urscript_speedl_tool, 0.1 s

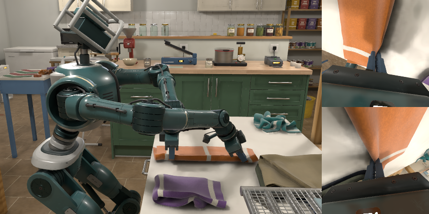R 306 487 998, 54 81 23, 4 -30 95, 4. L 41 483 1011, 1 95 31, -5 31 -95, 4. Base. Camera 1312, 0 28 96, 100 0 0

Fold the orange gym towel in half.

speedl(in_tool([0.000, 0.002, 0.000, 0.14, -0.02, -0.09]), a=5) # right
rq_move(211) # right
speedl(in_tool([0.000, -0.001, 0.000, -0.12, 0.01, 0.01]), a=5) # left
rq_move(222) # left
set_base([0.000, 0.000, 0.00])
